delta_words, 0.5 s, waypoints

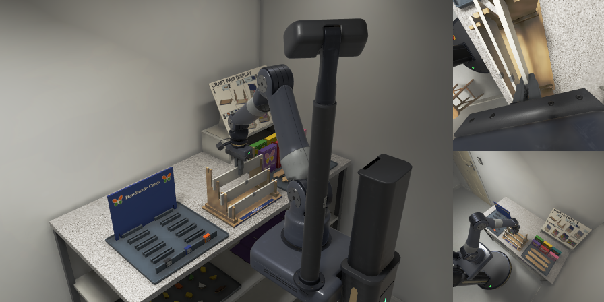R 31 874 1484, 0 100 0, -70 0 72, 5. Base. Camera 1821, -1 46 89, 100 2 0

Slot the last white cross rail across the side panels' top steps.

R down 12 tipaway 0 close 5 B500500500
